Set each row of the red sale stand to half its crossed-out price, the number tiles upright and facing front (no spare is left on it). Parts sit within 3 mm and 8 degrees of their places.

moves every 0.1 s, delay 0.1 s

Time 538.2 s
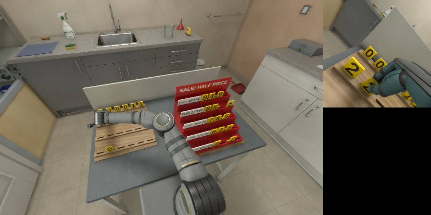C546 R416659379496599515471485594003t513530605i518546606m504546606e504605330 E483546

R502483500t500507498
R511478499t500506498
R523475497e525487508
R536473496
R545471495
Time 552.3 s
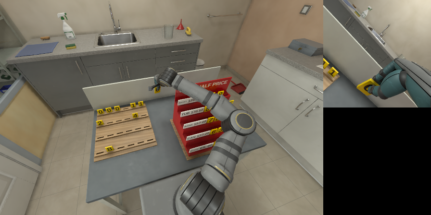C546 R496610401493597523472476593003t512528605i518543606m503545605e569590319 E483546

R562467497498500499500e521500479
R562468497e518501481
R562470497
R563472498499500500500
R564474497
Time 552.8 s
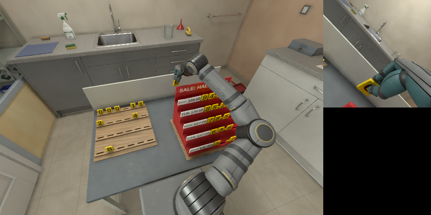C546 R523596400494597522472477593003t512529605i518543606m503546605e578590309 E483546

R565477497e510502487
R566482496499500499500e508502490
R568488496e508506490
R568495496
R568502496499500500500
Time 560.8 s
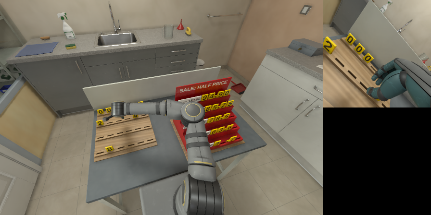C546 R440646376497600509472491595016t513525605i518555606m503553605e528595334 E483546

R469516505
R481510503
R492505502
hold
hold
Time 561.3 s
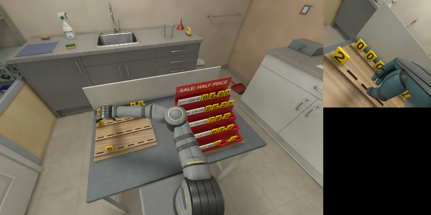C546 R427652377498600508472492596016t513525605i518555606m503553605e515600333 E483546

hold
hold
hold
R502499500
hold
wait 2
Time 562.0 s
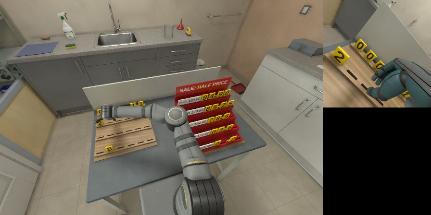C546 R428652378498600508472491596016t513525605i518555606m503553605e515600333 E483546

R501498500
R501494500e500495500
R501486500e500487500
R500479500e500480500
R500476500e500476500
R500480500e500480500
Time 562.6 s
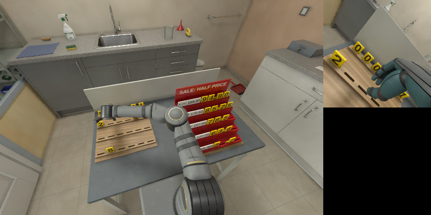C546 R428652378498600508472491596016t513525605i518555606m503553605e516601333 E483546

R501488500
hold
hold
hold
B501504500
B503516500
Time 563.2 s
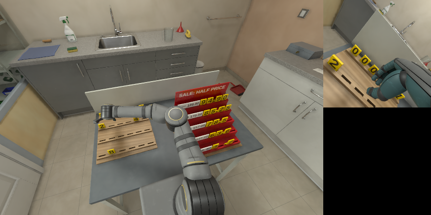C546 R428652378498600508472491596016t513525605i518555606m503553605e516600333 E483546

B506532499
B509544499
B510548499
B509543500
B506531500
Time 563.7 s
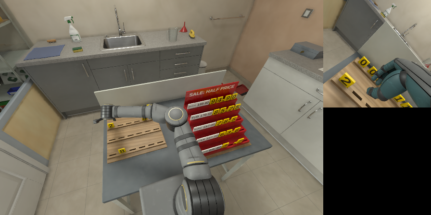C546 R428652377498600508472491595016t513525605i518555606m503553605e516600333 E483546

B503514500
hold
hold
hold
hold
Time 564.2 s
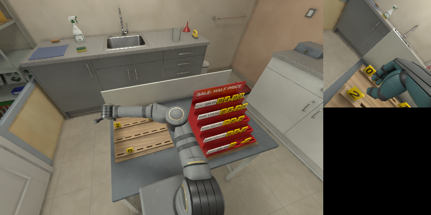C546 R428652378497600508472491596016t513525605i518555606m503553605e515600333 E483546

hold
hold
R501510500
R501521500
R500530499500499500500
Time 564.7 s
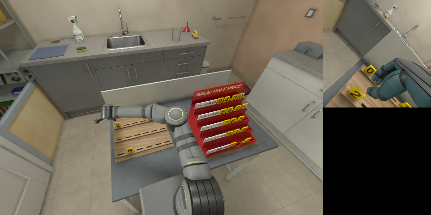C546 R428654378498600508472491596016t513525605i518555606m503553605e516600333 E483546

R500530499
R501521500
R501510500
hold
hold
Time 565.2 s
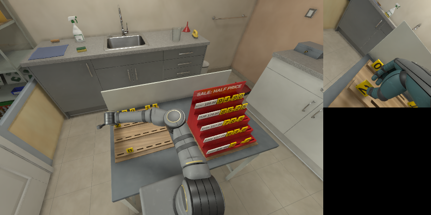C546 R428663377498600508471491595016t513525605i518555606m503553605e515604333 E483546

hold
R500507501t500503500i500495499m501498500
R500514501t500505500i500493499m501495500e499509500
R500515501t500505500i500494500e499510500
R501510500t500505500i500496500m500495500e499509501
R501504500t500505500i500495500m500495500e501502500
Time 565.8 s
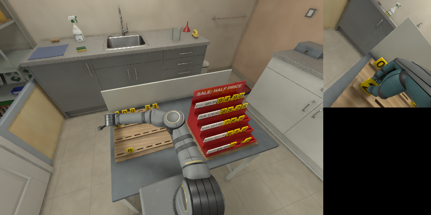C546 R427667377498600508471491595007t513529605i518548605m504549605e514606333 E483546

R501500500t500505500i500494500m500495500e502500500
R501497501t500501500i500499500m499500500
R501494501t500505498i500497498m500499499
R501489500t500506498
R502484500t500508498i500495499m500497499
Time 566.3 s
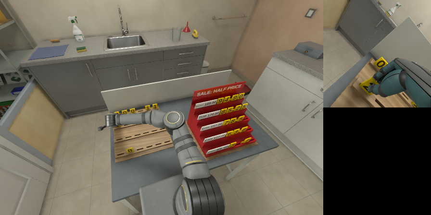C546 R428667378498600508471491595003t513531605i518546606m503547605e515607333 E483546

R512480498
R524479496
R539478493e540485504
R549479491
R557479490
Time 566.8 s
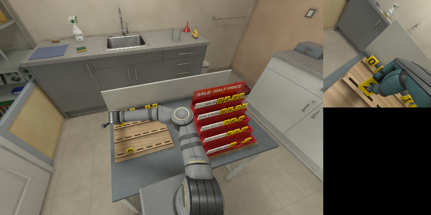C546 R436659376497600509471491595002t513531605i518546606m503547606e522602334 E483546

R562480489
R565482488e564483486
R566482487e565486480
R567483487e565487473
R568484487e562490467
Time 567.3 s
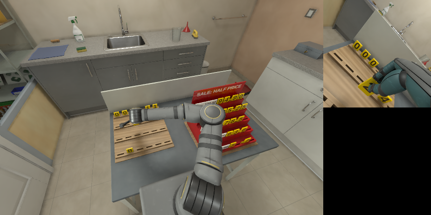C546 R463651371497600509471491595002t513531605i518546606m503546606e549594331 E483546

R568485487499500499500
R567485487
R567486487
R567486486e551502442
R568487486499500500500e547507436
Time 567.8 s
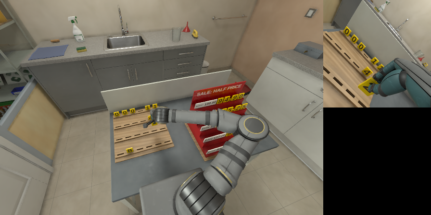C546 R492644366497600508471491595002t513531605i518546606m503546606e575590313 E483546

R567487486e540511433
R567488485e533514429
R567489484499500499500e525516428
R567491483e517519429
R566493482e510522430
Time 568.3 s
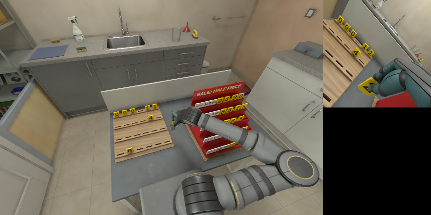C546 R522639359498600507471492595002t513531605i518546606m503546606e592595284 E483546

R566495480499500500500e503525432
R566497478e496527437
R566500480e492527444
R566502483499500499500e490525456
R567504487e490522467
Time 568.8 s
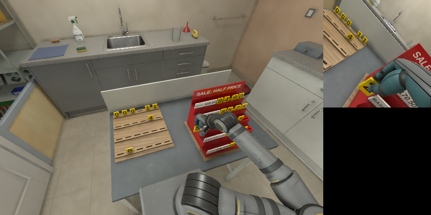C546 R550637350497600507471493595002t513531605i518546606m503546606e594606255 E483546

R568506491t502507498i499495498e492518477
R568508494e494517487
R568509497e497514496
R568511499499500499500e499511500
R567515501e502509507
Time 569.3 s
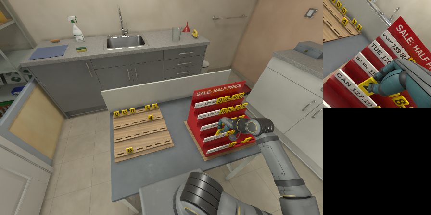C546 R580640347498600506471493595002t513531605i518546606m503546606e590615245 E483546

R564517501e503510510
R559519501e504508512
R551520500e503508511
R542522499e502509509
R528524496e500510504
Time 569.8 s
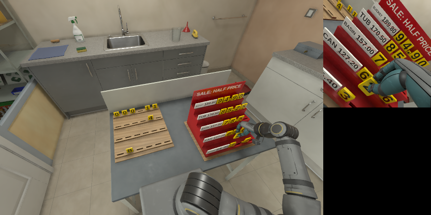C546 R606648347498600506470494595002t513531605i518546606m503546605e591619248 E483546

R515525494e498511499
R506522495e497510497
R501517498t500507498e497509497
R499510500
hold
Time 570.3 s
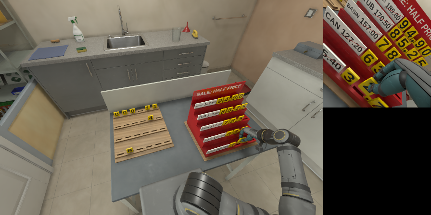C546 R612658345498600506470494595002t513531605i518546606m503546606e590624249 E483546

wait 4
R499500501
hold
hold
R498504502
R497508502e500498499
R497511501e500495497
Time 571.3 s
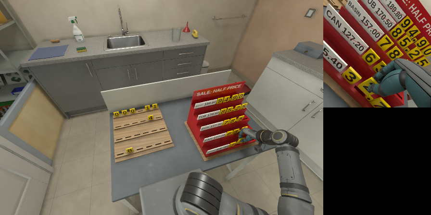C546 R612659345498600506471494595002t513531605i518546606m503546606e590624248 E483546

R498512500e501494499
R499512500
R499511501
R500508501
hold
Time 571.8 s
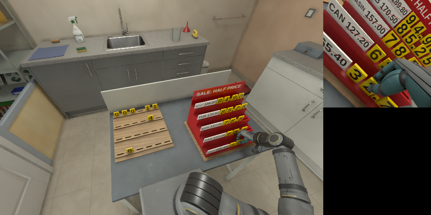C546 R611664345498600506471494595002t513531605i518546606m503546606e590623248 E483546

hold
hold
R499500501t500505498i500496498
Rt500502500i500499500m500499500
Rt500499500i500501500m500501500
Rt500499500i500501500m500502500
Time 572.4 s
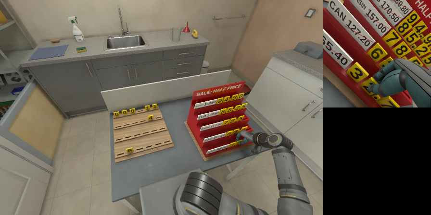C546 R611665345498600505471494595003t513531605i518546606m503546606e590624248 E483546

R500499500t500498500i500502500m500502500
R500498500t500498500i500503500m500503500
R500496500t500495500i500507500m500505500
R500493500t500495499i500507499m500506499
R500487500t500497499i500505499
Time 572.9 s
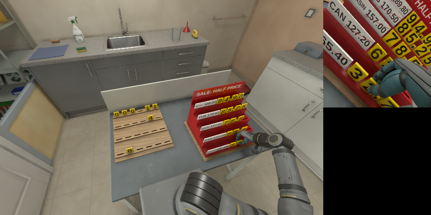C546 R612664345498600506471494595010t513527605i518550606m503550606e590624247 E483546

R498482500m500502500
R490478499
R479475498e498490491
R466473499i500499500e497489489
R456473501e497488490
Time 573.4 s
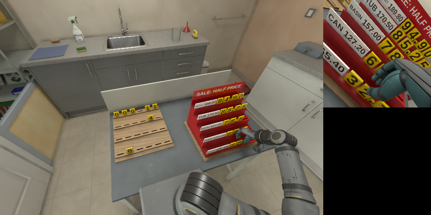C546 R609657344499600506471494595017t513525604i518555605m503554605e590620246 E483546

R448473505e498488493
R442475507500500501500
R438476509501500501500
R436479510
R434481512e505483509
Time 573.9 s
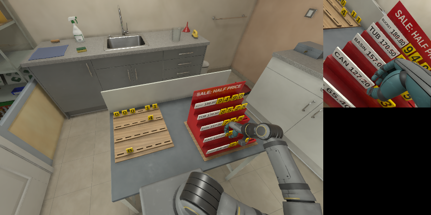C546 R587645346499600506471494595017t513525604i518554605m503554605e589614243 E483546

R434484514501499501500e506481516
R433487517e509481523
R433491518502500501500
R433495521502500501500
R435500523
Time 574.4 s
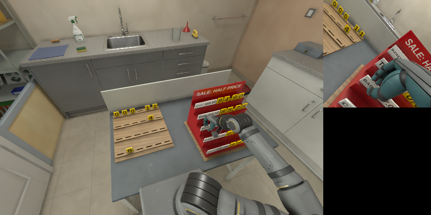C546 R558638352498600507470493595017t513525604i518554605m503554605e592604250 E483546

R435503526502500501500e504476557
R436506528
R437508530502500501500
R439510531
R439511532502500501500
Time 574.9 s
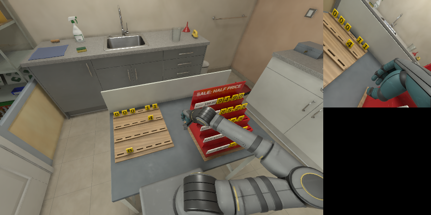C546 R530640363498600509471491595017t513525604i518554605m503554605e593593275 E483546

R440512533502500501500e475496570
R441513534502500501500e469503568
R442514535502500501500e464507564
R442515535e460509559
R442516535502501501500e455511554
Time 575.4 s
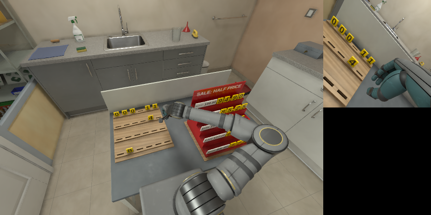C546 R503645376497599511470488595017t513525604i518554605m503554605e581591306 E483546

R442516535e451513549
R442517535e449516543
R443517535502500500500e445518538
R444518535
R445517534
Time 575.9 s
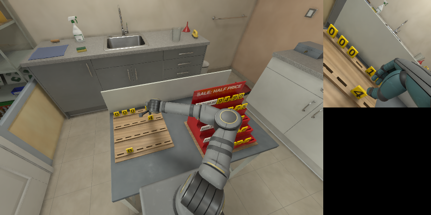C546 R478652391496599513471486595017t513525604i518554605m503554605e560596327 E483546

R447517533
R451517531
R456516529501500501500
R463515524e454522504
R471514519
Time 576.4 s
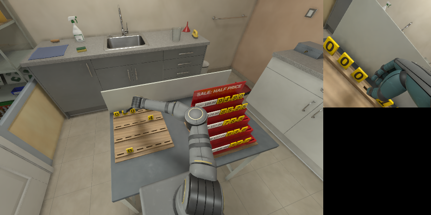C546 R454659405496599514470485594017t513525604i518554605m503554605e534603335 E483546

R483510512501501500500
hold
hold
hold
hold
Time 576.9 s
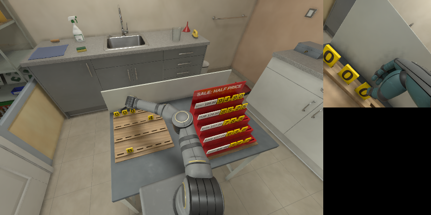C546 R446662410495599515471484594017t513525604i518554605m503554605e523608335 E483546

hold
hold
R502499500
R502500499
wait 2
R501499500
hold
